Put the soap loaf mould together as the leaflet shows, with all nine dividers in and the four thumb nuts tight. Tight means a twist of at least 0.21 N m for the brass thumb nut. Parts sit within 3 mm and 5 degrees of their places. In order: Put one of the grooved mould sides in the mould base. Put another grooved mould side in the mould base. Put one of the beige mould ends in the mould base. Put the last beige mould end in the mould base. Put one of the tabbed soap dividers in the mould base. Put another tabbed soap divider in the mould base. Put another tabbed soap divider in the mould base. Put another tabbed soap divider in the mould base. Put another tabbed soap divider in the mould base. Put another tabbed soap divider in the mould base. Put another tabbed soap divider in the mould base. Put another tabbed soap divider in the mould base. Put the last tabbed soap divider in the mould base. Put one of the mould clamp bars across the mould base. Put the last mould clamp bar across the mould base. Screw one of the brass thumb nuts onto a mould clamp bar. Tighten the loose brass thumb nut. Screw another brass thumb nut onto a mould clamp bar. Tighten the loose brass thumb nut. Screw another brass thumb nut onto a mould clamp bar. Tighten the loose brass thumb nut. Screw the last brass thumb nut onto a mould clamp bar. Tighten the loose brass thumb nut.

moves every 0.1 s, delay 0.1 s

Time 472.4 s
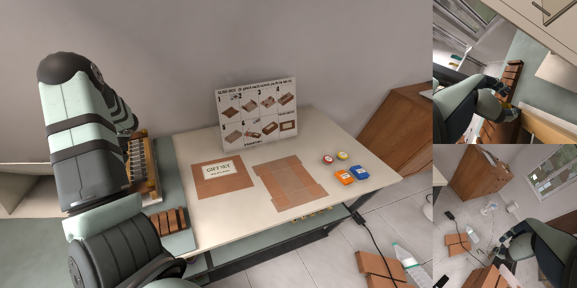C545 R684615276511599503593489536006t513526605i513552606m505537562r492534555e602544226 L416642332500600500520500598035t515486604i520437606m505438605r492466555e436536324 E542545

L515499496m500499500
L516499497t495498500m500499500
L517499493t492496500
L516499493t491493500
L515499507t492490499
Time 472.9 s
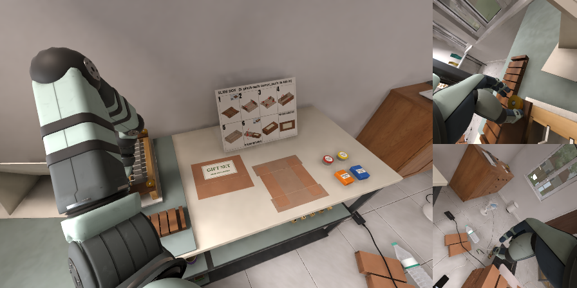C545 R684616276510599503593489536006t513526605i513552606m505537562r492534555e602544226 L423642331500600500520500598039t513489605i520437606m505437605r492466555e437534323 E542545

L512499524
L501500522t501499500
L488501509t503502500
L480500503i500503499
L478499503i501506499
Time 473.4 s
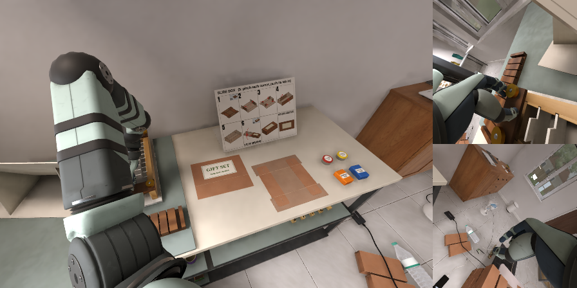C545 R684616276510599504593489536006t513526605i513552606m505537562r492534555e601544227 L420641338500600499519501598038t512484604i519432606m505435606r492466555e439538327 E542545

L479500506i501508499
L481500506i500507499
L487500489i500501500m501507499
L496500472i500499500m500507498
L505499475m500502500
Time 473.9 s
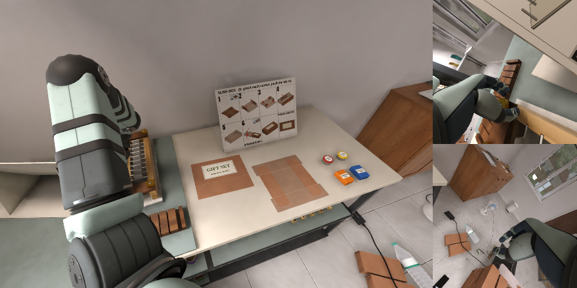C545 R684616276510599503593489536006t513526605i513552606m505537562r492534555e602544226 L415642334500600500520500598033t512484604i520439605m506438605r492466555e436537324 E542545

L511498488m500499500
L514499496i500499500
L516500497t495498500
L517499493t492496500
L515499491t491493499
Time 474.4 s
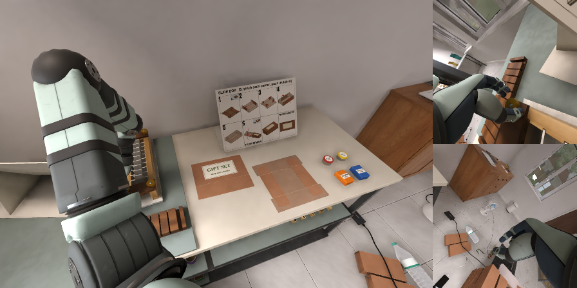C545 R684615276510599503593489536006t513526605i513552606m505537562r492534555e602544226 L421642332500600500519500598041t517491605i520437605m506437605r492466555e437535323 E542545

L503499501t492491499
L490499514t496491499
L490500514t501497500
L495501506
L499500500t504502500
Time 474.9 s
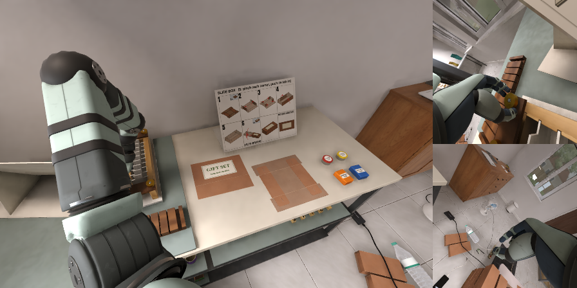C545 R684615276511599503593489536006t513526605i513552606m505537562r492534555e602544226 L420642336500600500520500598032t510482604i520437605m506437605r492466555e438537325 E542545

Lt503502500
hold
hold
hold
hold
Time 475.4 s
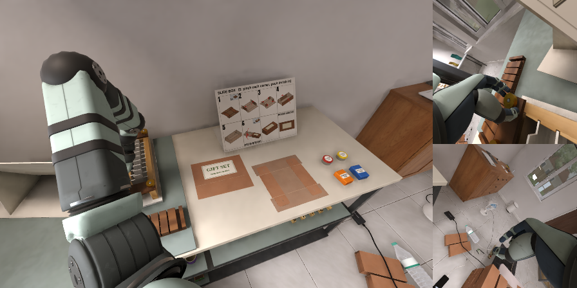C545 R684615276510599503593489536006t513526605i513552606m505537562r492534555e602544226 L420642336500600500520500598034t513484604i520437605m506437605r492466555e438537325 E542545

L513499505
L523498510
L511498507
L494499503i499505500
L483499502i499507500
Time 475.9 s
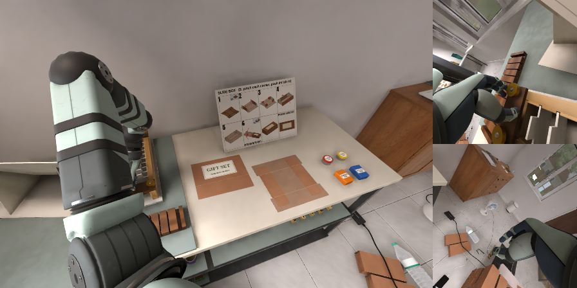C545 R684616276510599503593489535006t513526605i513552606m505537562r492534555e601544227 L424642338500600499519501598037t513484604i519432605m506437605r492466555e439538327 E542545

L478499504i500508500
L478500507i500510499
L480500507i500509499
L487500489i500502499m500508499
L496500471i500498500m500508499
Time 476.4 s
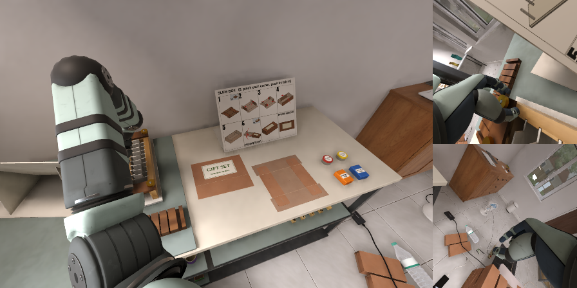C545 R684615276510599503593489536006t513526605i513552606m505537562r492534555e602544226 L415642338500600500520500598033t513484604i519441605m506436605r492466555e438539326 E542545

L505499474i500496501m500502500
L511498489
L514499496t499500500
L516500497t495499500m500499500
L517500493t492497500
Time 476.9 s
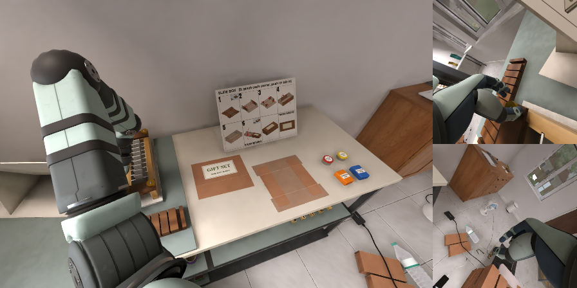C545 R685615276511599503593489536006t513526605i513552606m505537562r492534555e602544226 L419642332500600501519500598039t519489605i520437606m505438605r492466555e437535323 E542545

L517499493t491494500
L515499507t492491500
L512499524
L500500522t501499500
L488500509t503501500
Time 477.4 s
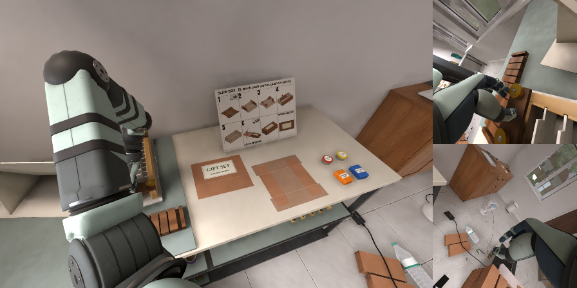C545 R684616276510599503593489535006t513526605i513552606m505537562r492534555e601544226 L424642338500600499519501598035t510483605i519433606m506437605r492466555e439537327 E542545

L480500503t503502500
L478500503i501506499
L479500507i501508499
L480500507i501507499
L487500490i501502500m501507499
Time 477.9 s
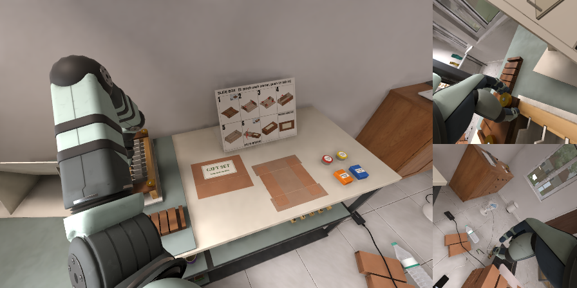C545 R684615276511599504593489535006t513526605i513552606m505537562r492534555e602544227 L416642340500600500519500598037t512484605i520438605m505432606r492466555e439540328 E542545

L496500471i500499500m500508499
L505499474m500502500
L511498488
L514499496m500499500
L516500497m500499500
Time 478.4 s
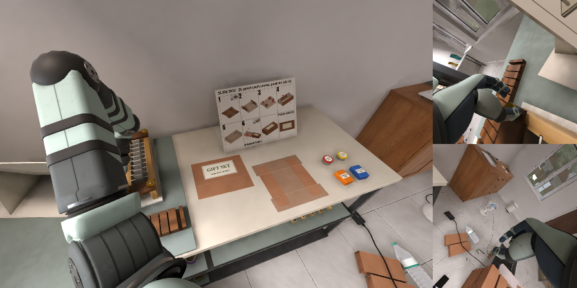C545 R685615276511599503593489535006t513526605i513552606m505537562r492534555e602544226 L418642333499600501519500598037t518488605i520437605m506438605r492466555e436536324 E542545

L517499493t493496499
L517499493t492493499
L515499507t492491499
L512499524t496492499
L501500522t501499500
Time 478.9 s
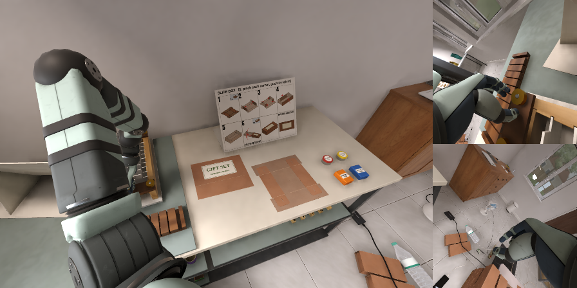C545 R684615276510599504593489535006t513526605i513552606m505537562r492534555e602544227 L425642337500600500520500598032t510483604i520437605m506437605r492466555e439537326 E542545

L488501509t503502500
L480500503
L478500504i501506500
L479500507i501508500
L480500506i501507499
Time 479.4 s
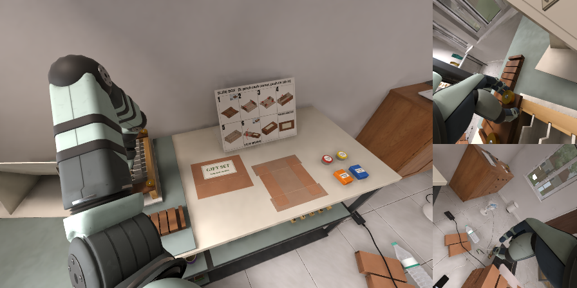C545 R684615276510599504593489535006t513526605i513552606m505537562r492534555e602544227 L418642340500600500519500598038t512484604i520436605m505431606r492466555e438539328 E542545

L488500489i500502500m500507499
L496500472i500499500m500508498
L505499474m500502499
L511498488
L514498496m500498501
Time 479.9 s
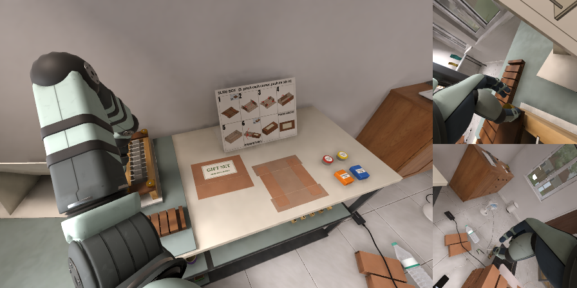C545 R684615276511599504593489535006t513526605i513552606m505537562r492534555e602544227 L417642333500600501519500598036t517487604i520437605m505438604r492466555e436536324 E542545

L516499497
L518499494t492497500
L516499492t490495500
L503499501t490491500
L491499514t494492499
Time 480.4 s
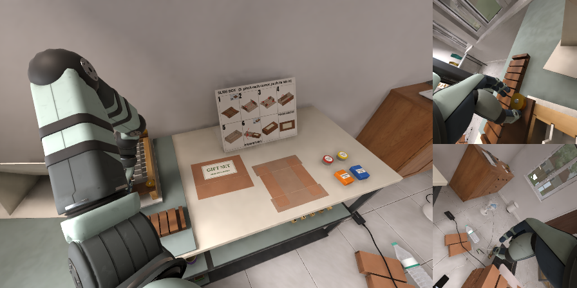C545 R684616276510599503593489536006t513526605i513552606m505537562r492534555e601544226 L422642332500600500520500598036t511486605i520437605m505437605r492466555e436536324 E542545

L490500514t497494499
Lt501499500
L499500500t504502500
hold
Lt503503500
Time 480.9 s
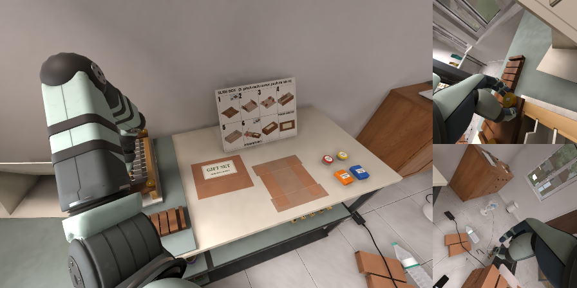C545 R684615276510599503593489536006t513526605i513552606m505537562r492534555e602544226 L420642336500600500520500598033t512483604i520437605m505437605r492466555e437537325 E542545

hold
hold
hold
L512499504
L522499508
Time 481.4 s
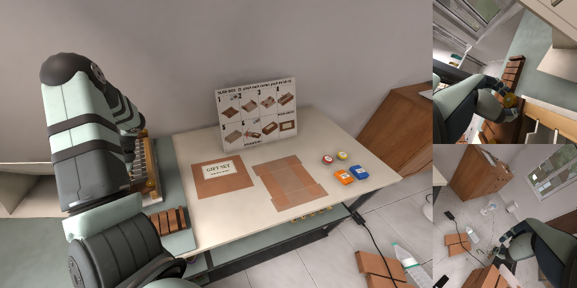C545 R684615276511599503593489536006t513526605i513552606m505537562r492534555e602544226 L422642336500600500519500598035t512485604i520437605m505437605r492466555e438537326 E542545

L511499507
L493499503
L483499502i499507500
L480500504i500508500
L479500507i500509499
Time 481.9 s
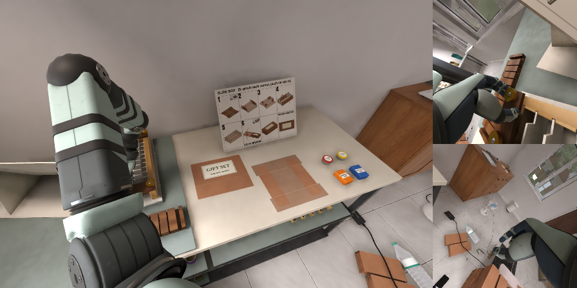C545 R684616276510599504593489536006t513526605i513552606m505537562r492534555e601544227 L420642338501600499519501598038t512485604i520432606m504435606r492466555e438539327 E542545

L478500506i500509498m501502499
L486500490i500503499m501507498
L495500472i500498500m501507498
L505499475m500502500
L511498489i500497501m500500501
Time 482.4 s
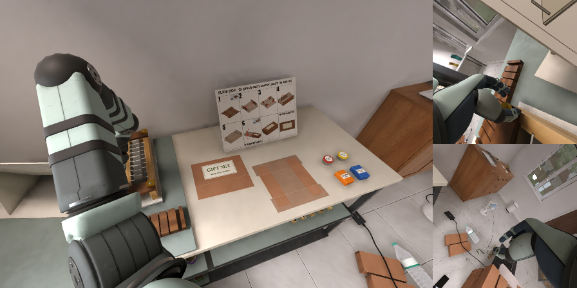C545 R684615276511599503593489536006t513526605i513552606m505537562r492534555e602544226 L415642332500600500520500598035t514486604i520438605m506438604r492466555e435536323 E542545

L514499496t499499500m500499501
L516499496t495497500
L517499493t492496500
L518499493t491494500
L520499508t486492500
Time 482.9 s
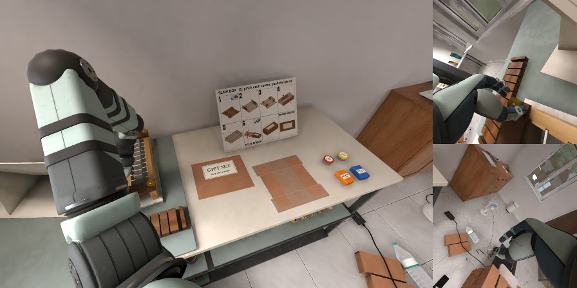C545 R685615276511599503593489536006t513526605i513552606m505537562r492534555e603544226 L422642331499600501519499598042t525492605i520437606m506437605r492466555e436535322 E542545

L518499522t484489499
L503499520t493494499
L488500509t500500499
L479501502t503502501
L476500503i501505500
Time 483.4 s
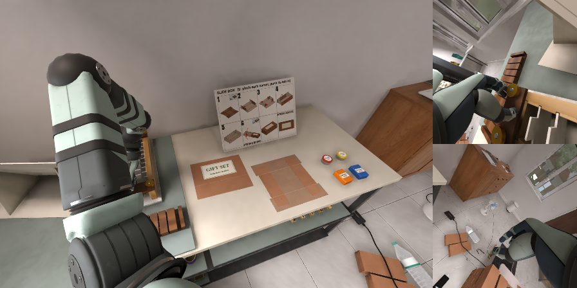C545 R684616276510599504593489536006t513526605i513552606m505537562r492534555e601544226 L422642338500600499519501598036t511483604i518431606m506437605r492466555e437538327 E542545

L476500507t502502500i501508499
L482500508i501507499
L499500497i500502500m500506499
L513499484i500499500m500507498
L514498484i500498500m499505498
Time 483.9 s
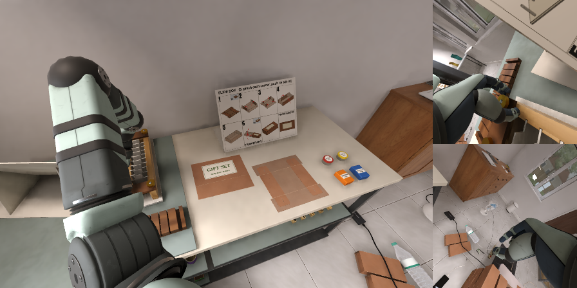C545 R684615276511599503593489536006t513526605i513552606m505537562r492534555e602544226 L418642337500600500520500598035t513485604i520439605m506436606r492466555e438538325 E542545

Lm499504499
L501499497m500500501
Lm500498501
hold
hold
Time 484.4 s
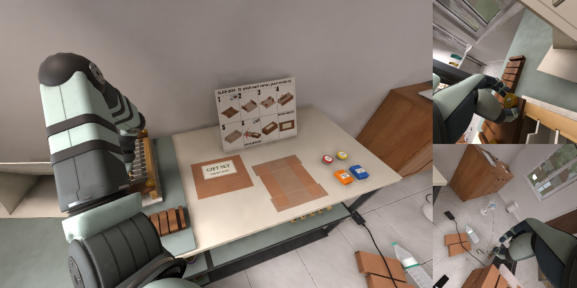C545 R684615276510599503593489536006t513526605i513552606m505537562r492534555e602544226 L420642336500600500520500598035t513485604i520437605m505437605r492466555e437537325 E542545

hold
hold
Lt500497500i500503500m500504500
Lt500495500i500504500m500505500
Li500504500m500505500
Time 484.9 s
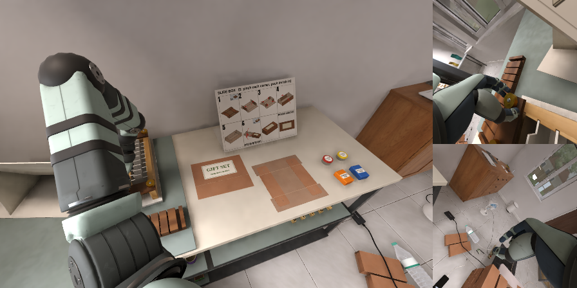C545 R684615276510599503593489536006t513526605i513552606m505537562r492534555e602544226 L420642336500600500520500598030t513483604i520440605m505440605r492466555e437537325 E542545

Lt500496500i500504500m500505500
Lt500497500i500504500m500505500
Lt500501500i500504500m500501500
Lt500499500i499500500m500501499
Lt501486497i499505499m500507497r500500499
Lt502474492i498511497m499513495r500500497
Lt503471489i499514495m499515494
Lt503472489i498515495m499516494
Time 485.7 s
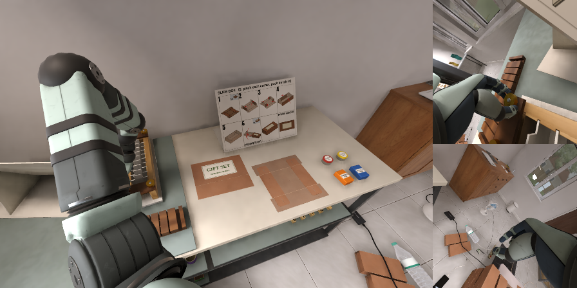C545 R684615276510599503593489536006t513526605i513552606m505537562r492534555e602544226 L420642336500600500520500598021t512478604i519444605m505444605r492466553e437537325 E542545

Li498515495r500500498
Lt503475491i498513496m500513495r500500498
Lt503477492r500500498
Lr500500498
Lm500512495r500500498
hold
Li499512496r500499498
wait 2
L499499499500505500500
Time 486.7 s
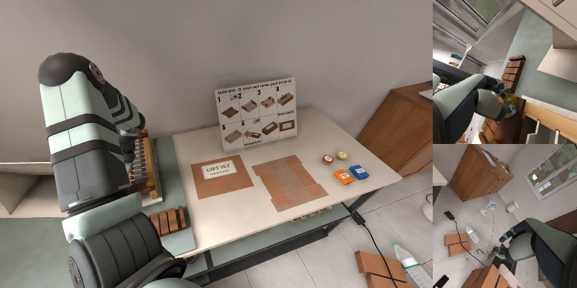C545 R684615276510599503593489536006t513526605i513552606m505537562r492534555e602544226 L420642336500600500520500598021t512478604i520444605m505445605r492465548e437537325 E542545

L499499499500510500500r500499499
L499499499500512500500
L499499499500512500500t502473489i498514495m500513494
L499499499500512500500t501470487i498516495m500514494
L498499499500512500500t501467485i498518494m500516493
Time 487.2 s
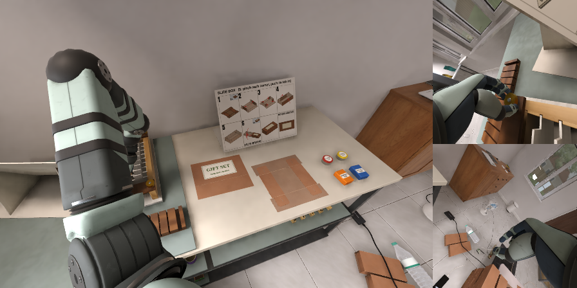C545 R684616276510599503593489536006t513526605i513552606m505537562r492534555e601544226 L420642335500600500538500593020t515478604i520444605m504446605r492464547e441536326 E542545

L498499499501512500500
L498499499501511500500t499468485
L498499499500509500500
L498499499500507500500
L498499499500505501500
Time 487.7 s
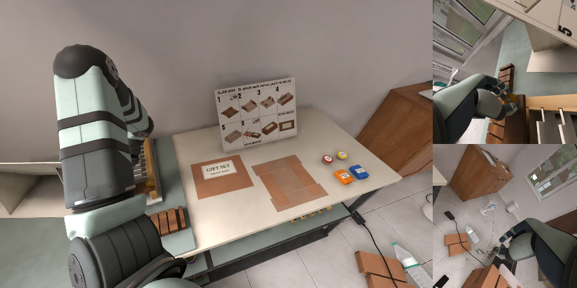C545 R684616276510599503593489536006t513526605i513552606m505537562r492534555e601544226 L420642335501600500553500585019t517477604i522445605m504446605r492464547e444534326 E542545

L498499499500504501500
L497499499500504500500t496469486
L497499499500505500500
L497499499501505500500
L498499499501505500500t495468486
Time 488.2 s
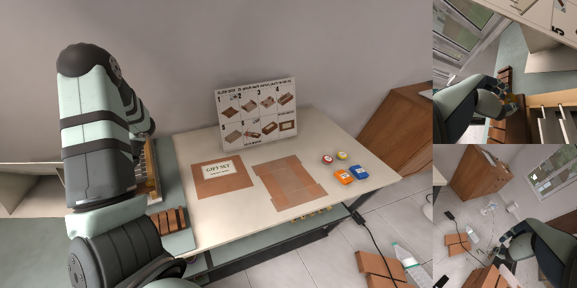C545 R684616276510599503593489536006t513526605i513552606m505537562r492534555e601544226 L420642335500600500559500580019t517477604i522445605m503446605r492464547e445534326 E542545

L498499499500504500500
L497499499500504501500
L498499499500505501500t494468485
L498499499500505500500
L498499499500505500500
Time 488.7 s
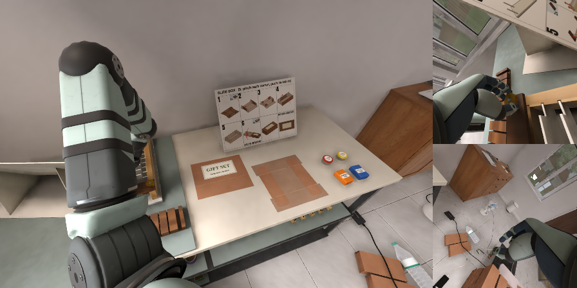C545 R684616276510599503593489535006t513526605i513552606m505537562r492534555e601544226 L420642335500600500564500577019t517477604i521445605m503447605r492464547e446533326 E542545

L498499499500505500500
L498499499500505500500
L498499499500505500500t493468485
L498499499500505500500
L498499499500505500500
